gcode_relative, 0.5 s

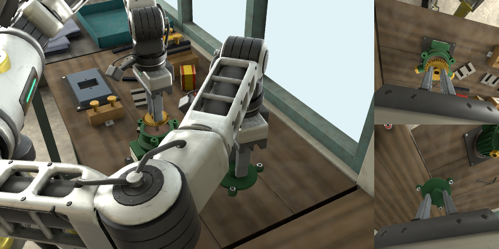R 461 -107 202, 0 0 -100, -17 99 0, 29. L 325 107 178, 0 0 -100, -32 95 0, 19. Base. Camera 326 -605 679, 8 79 -60, 99 -12 -3

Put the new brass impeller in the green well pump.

T1 G91 G1 X0.0 Y0.0 Z0.0 A0.0 B0.0 C0.0 S0.0
T2 G91 G1 X-0.3 Y0.1 Z-10.2 A0.0 B0.0 C0.0 S0.0
